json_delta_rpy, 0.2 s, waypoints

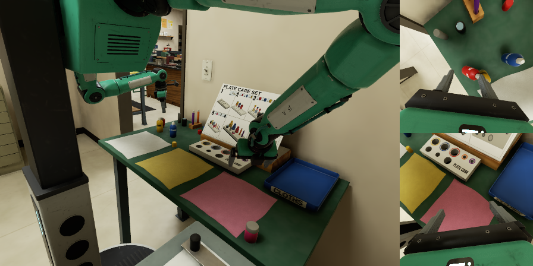R 356 -354 146, 40 38 -83, 71 -71 2, 110. L 560 373 131, 17 1 -98, -65 -75 -13, 61. Base. Camera -231 -664 507, 68 63 -38, 69 -72 6

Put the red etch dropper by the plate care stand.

{"right": {"position": {"x": 0.0, "y": 0.1, "z": 0.0}}, "left": {"position": {"x": -3.1, "y": -0.9, "z": 0.3}, "rotation": {"roll": 2.1, "pitch": 1.5, "yaw": -8.9}}}
